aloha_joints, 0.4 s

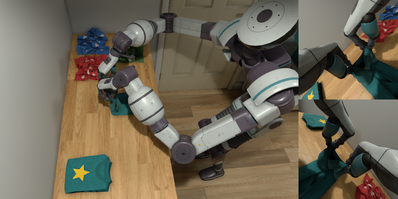R joints 88 53 -54 104 63 -69 20, 785 -243 967, 0 0 -100, 91 41 0, 0, tips 20 45 153, 30 62 155, 5 60 153. L joints 82 8 -46 93 31 -90 27, 797 -127 965, 0 0 -100, -90 44 0, 0, tips 21 -43 153, 31 -61 154, 7 -59 153. Torso joints 426. Base. Camera 801 720 2019, -17 -59 -79, -98 20 5
[1.439, 0.146, -0.798, 1.631, 0.537, -1.570, 0.468, 0.00, 0.021, -0.043, 0.153, 0.031, -0.061, 0.154, 0.007, -0.059, 0.153, 1.540, 0.933, -0.950, 1.817, 1.099, -1.211, 0.350, 0.00, 0.020, 0.045, 0.153, 0.030, 0.062, 0.155, 0.005, 0.060, 0.153, 0.426, 0.000, 0.000, 0.000]

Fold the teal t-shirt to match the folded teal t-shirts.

[1.430, 0.157, -0.808, 1.666, 0.537, -1.583, 0.488, 0.00, 0.026, -0.078, 0.139, 0.028, -0.037, 0.143, 0.007, -0.050, 0.148, 1.526, 0.952, -0.946, 1.853, 1.095, -1.211, 0.369, 0.00, 0.026, 0.081, 0.137, 0.028, 0.038, 0.143, 0.007, 0.053, 0.149, 0.425, 0.000, 0.000, 0.000]
